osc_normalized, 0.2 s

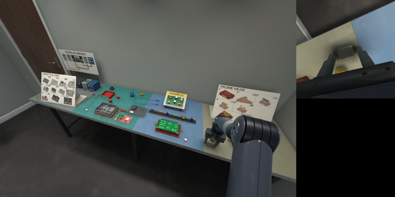R 637 57 23, 0 0 -100, -8 100 0, 56. Base. Head 30 37. Camera 17 198 761, 69 41 -60, 51 -86 0

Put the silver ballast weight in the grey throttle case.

[-0.002, 0.003, -0.047, 0.000, 0.000, 0.000, -0.02, 0.000, 0.000, 0.000, 0.000, 0.000]
